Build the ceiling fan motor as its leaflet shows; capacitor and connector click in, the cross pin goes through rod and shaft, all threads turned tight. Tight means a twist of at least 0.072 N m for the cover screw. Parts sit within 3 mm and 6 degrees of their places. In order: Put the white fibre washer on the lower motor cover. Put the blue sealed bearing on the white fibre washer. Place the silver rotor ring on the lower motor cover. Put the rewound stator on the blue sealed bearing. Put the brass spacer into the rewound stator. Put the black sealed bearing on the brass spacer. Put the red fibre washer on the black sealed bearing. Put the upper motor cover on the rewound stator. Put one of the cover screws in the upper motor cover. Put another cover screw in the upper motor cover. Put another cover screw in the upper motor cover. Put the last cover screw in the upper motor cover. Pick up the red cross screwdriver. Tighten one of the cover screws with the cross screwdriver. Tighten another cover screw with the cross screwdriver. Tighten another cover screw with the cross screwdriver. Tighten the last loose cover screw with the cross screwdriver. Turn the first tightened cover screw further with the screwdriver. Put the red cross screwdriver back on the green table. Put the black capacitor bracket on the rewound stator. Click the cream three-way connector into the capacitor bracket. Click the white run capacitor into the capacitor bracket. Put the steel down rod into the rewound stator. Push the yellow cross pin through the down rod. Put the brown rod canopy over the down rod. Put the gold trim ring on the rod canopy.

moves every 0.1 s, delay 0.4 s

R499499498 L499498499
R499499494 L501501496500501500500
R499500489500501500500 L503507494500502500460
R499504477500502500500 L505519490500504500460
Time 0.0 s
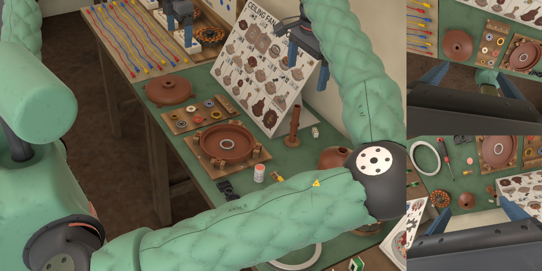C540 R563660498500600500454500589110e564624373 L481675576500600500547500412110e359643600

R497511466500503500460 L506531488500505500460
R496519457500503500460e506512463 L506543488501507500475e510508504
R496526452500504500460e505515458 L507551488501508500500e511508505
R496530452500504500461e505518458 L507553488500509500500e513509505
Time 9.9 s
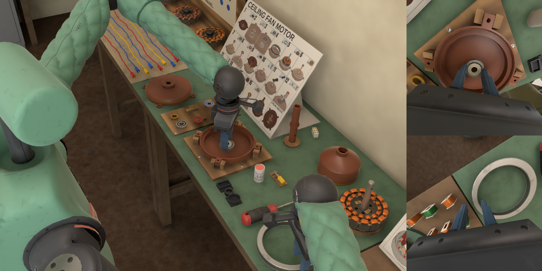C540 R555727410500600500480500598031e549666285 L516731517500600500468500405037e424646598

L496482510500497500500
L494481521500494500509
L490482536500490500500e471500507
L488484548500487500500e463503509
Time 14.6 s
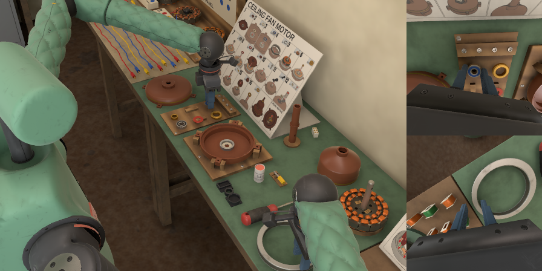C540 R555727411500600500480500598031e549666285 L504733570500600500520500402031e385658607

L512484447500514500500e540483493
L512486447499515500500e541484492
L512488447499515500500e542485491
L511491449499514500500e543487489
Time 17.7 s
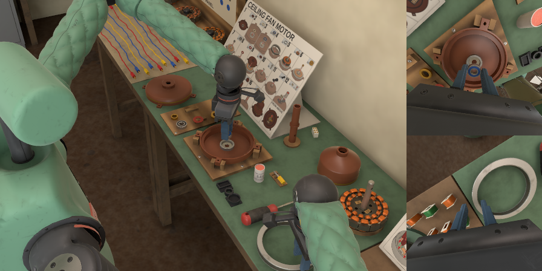C540 R555727410500600500480500598031e549665285 L516724517500600500468500405031e423643598

L499504500
hold
hold
hold
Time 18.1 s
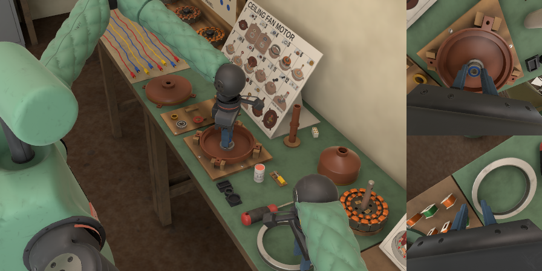C540 R555727410500600500480500598031e549665285 L517730517500600500468500405031e424646598

R499504501
R499511501
R499517501e504503505
R498518501 Le503499499
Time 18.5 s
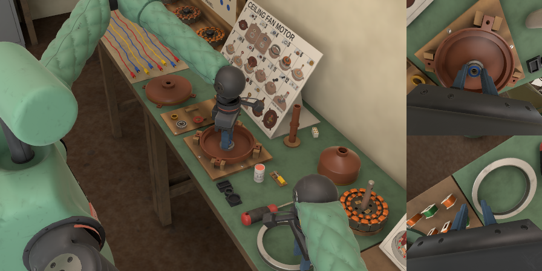C540 R555727410500600500480500598031e549665285 L517731517500600500468500405031e425646598

R498514501
R499508501
hold
R499499500
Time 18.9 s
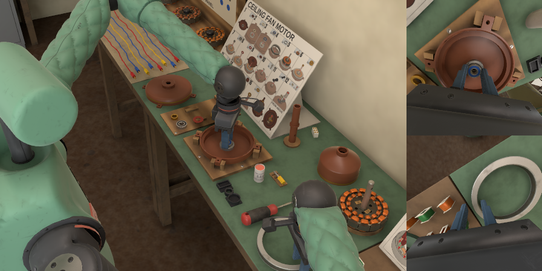C540 R555733411500600500480500598031e550667285 L517731517500600500468500405031e425646598

R498498500500501500469 L498501501500500500510
L498501501500500500509
hold
L499499500
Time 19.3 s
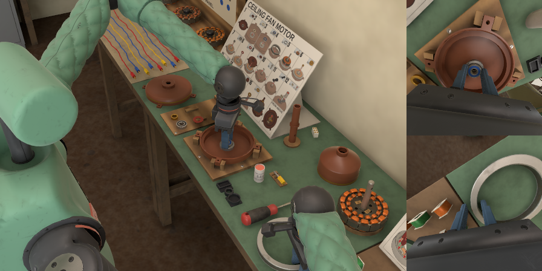C540 R555736411500600500480500598031e550667286 L517731517500600500468500405031e425645598

hold
hold
R499497500 L499498500
R499492501 L499492500
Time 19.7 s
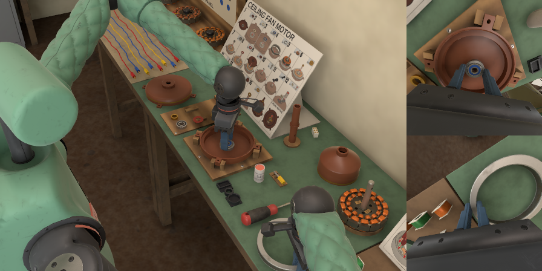C540 R555736411500600500481500598014e550667286 L517731517500600500468500405040e424646598

R499484502500499500500 L498486502
R497470506500497500500 L491481507
R495459512501495500500 L482480515500500500497
R491454524501494500500e512479523 L471482525e461502510
R488457536502494500500e517474535 L462485532e449507512
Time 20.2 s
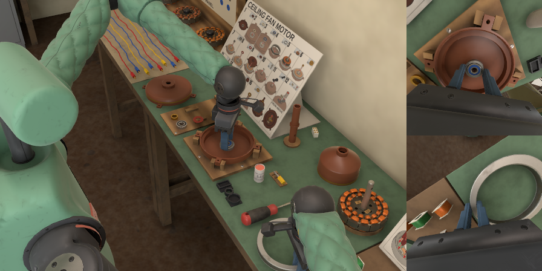C540 R555735411500600499481501598014e551667286 L517729517500600500468500405040e424645598

R485465545501493500500e522474546 L457489537e441513513
R484474551501493500500e524477553 L455492539e438519511
R484483553501493500500e523481557 L456497538e439522509
R483488553502493500500e521484559 L456501537e440526505
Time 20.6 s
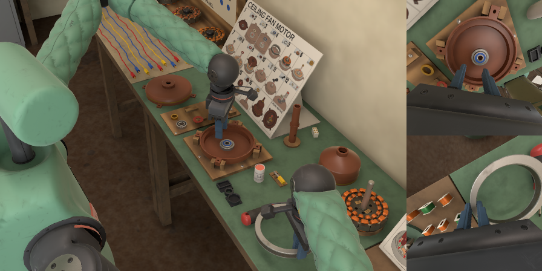C540 R553720417500600499473501596014e555658295 L509722524500600500468500405037e407645602

R483493553502493500500e519488559 L459506535e445527503
R483496553502493501500e517491560 L463510531e451527500
R483498554502492501500e515494561 L472512523
R483500553502492501500e512497561 L481512515
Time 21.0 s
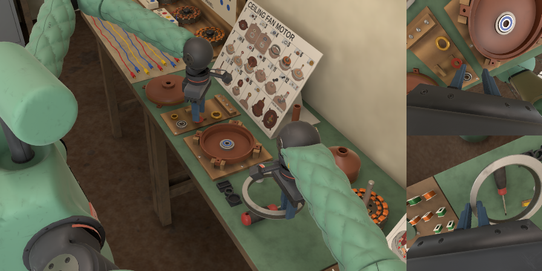C540 R547711438500600498464502593014e564649317 L491720540501600500468500405037e380654606

R483502553502493501500e509497563 L489508508
R483504553502493501500e507500562 L494504504
R483505553502493500500e505503562 L497501501
R483505551502493500500e503507559
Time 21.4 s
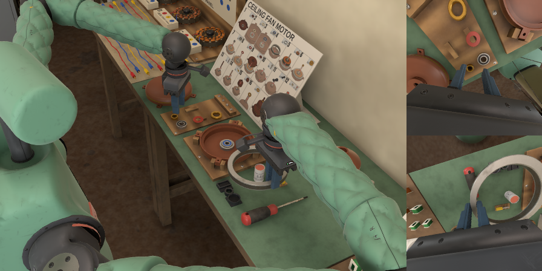C540 R540710461501600498454502589014e570644342 L478725552500600500468500405037e363664606

R484506549502493501500e500507556
R486506544502494501500e499508549
R490505534501495501500e499508539
R493503523501496500500e499508528
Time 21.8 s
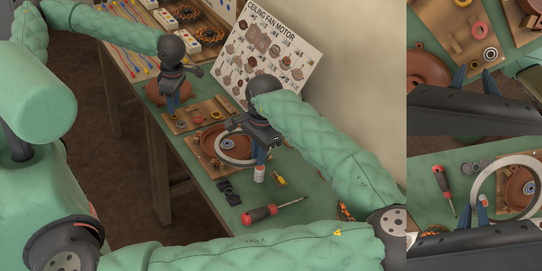C540 R533713483501600499446502584014e572643368 L475727555500600500468500405037e360665605

R496501513e500507516
R497499506502499501500e500507510
R499497502e501506504
Re501506503
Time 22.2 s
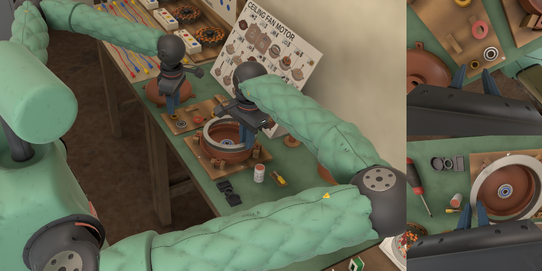C540 R528716500500600498439502579014e571644385 L475727555500600500468500405037e360665605

R500497499502500501500
hold
R499497499
hold
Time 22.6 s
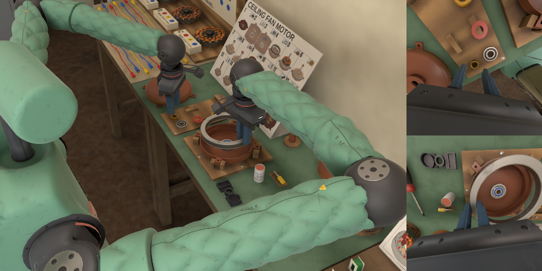C540 R528717503501600499438501578014e571645387 L475727554500600500468500405037e360665605

hold
hold
R499497499502500502500
R500496498 L500498497
L501498497
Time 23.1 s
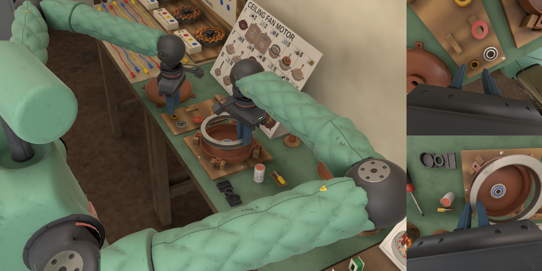C540 R528717503501600499438501578014e571645386 L475727555500600500468500405037e360665605

R500496498
hold
L499498499
R499497499
R499502499
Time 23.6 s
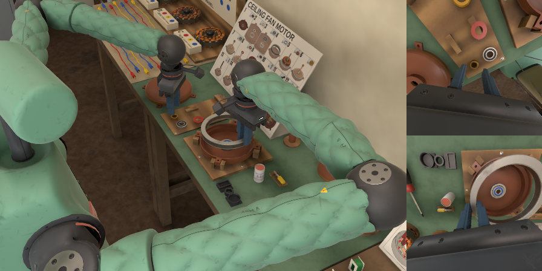C540 R528717503500600500438500578014e571645385 L476727554500600500468500405037e361665605

R499508499502500501500
R500514499503500501500
R500516499504500502500
R500513499e502512503
R499509499e501508504
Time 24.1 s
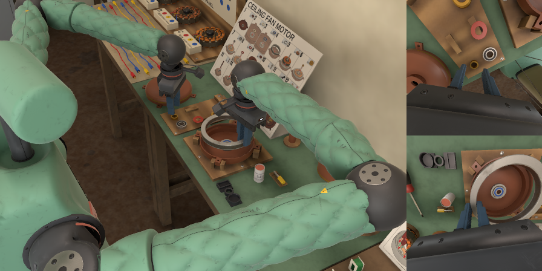C540 R528719503500600500438500578014e572647385 L476727554500600500468500405037e361665605

R499505499e500507506
R499504499e501509504
Re501508504
hold
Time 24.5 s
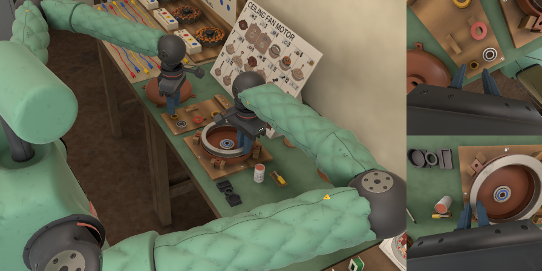C540 R528726503499600502438497578014e573650385 L476727554500600500468500405037e361665605

hold
R499497499
R499499499500500499510
hold
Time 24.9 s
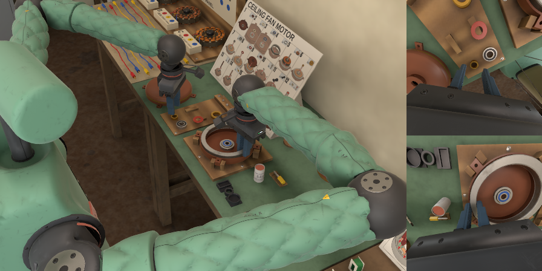C540 R528728503498600503438497578014e573651385 L476727554500600500468500405037e361665605

hold
hold
hold
R500493498
R502487497
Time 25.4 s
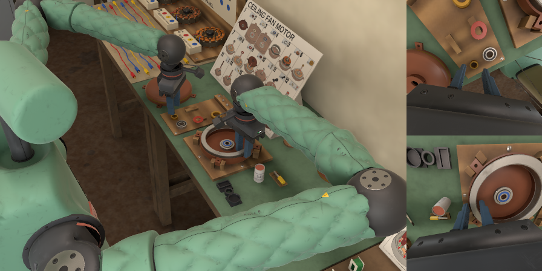C540 R528728503500600502438498578024e573651386 L476727554500600500468500405037e361665605

R511482491500503500500
R522480483500507500509
R533478475500510500500
R540478471500512501500
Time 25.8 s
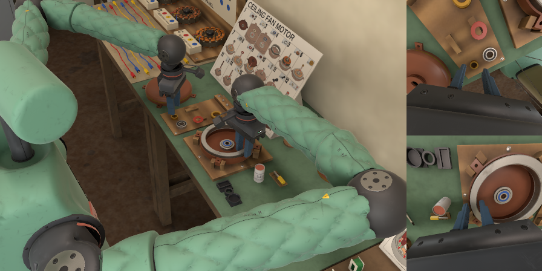C540 R528726503499600502438498578024e573650385 L476727554500600500468500405037e361665605

R544478469499513500500e501496462
R544480469499513500500e499495465
R542480470499513500500e498495467
R544480468499513500500e498498466
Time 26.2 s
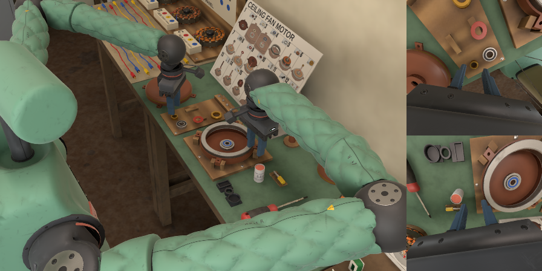C540 R540718494499600503448497586033e573648371 L476727554500600500468500405037e361665605

R544482468499512499500e498500469
R545483468500512499500e497501471
R544484469500513500500e497502473
R543484469499513500500e497502477
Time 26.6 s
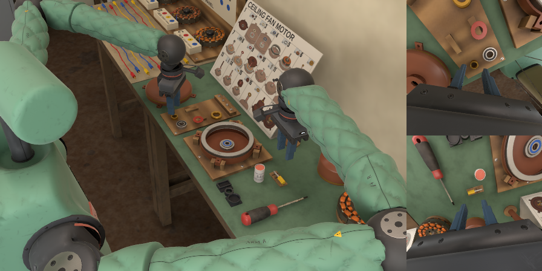C540 R558710482499600501465498594033e572645355 L476727554500600500468500405037e361665605

R544486468499513500500e497503477
R545488468499512499500e496501479
R543491469500512499500
R541493470500511499500
